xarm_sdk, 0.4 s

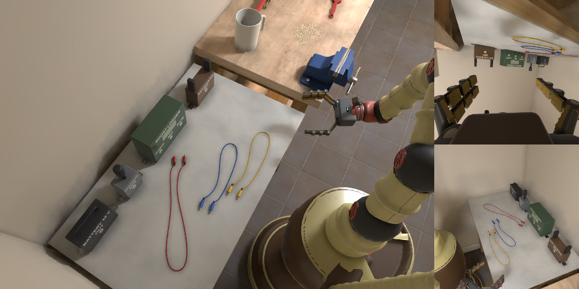R 391 -245 137, 79 60 -13, -62 77 -14, 132. Base. Camera 235 444 1087, 29 -36 -89, -76 -65 1
arm.set_servo_cartesian([390.5, -244.9, 136.9, -133.0, 78.9, -95.0])
arm.set_gripper_position(850)
base.move(0.0, 0.0, 0.0)

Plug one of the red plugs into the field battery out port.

arm.set_servo_cartesian([425.7, -187.8, 133.6, -166.9, 74.3, -113.4])
arm.set_gripper_position(566)
base.move(0.2, 0.2, 0.0)
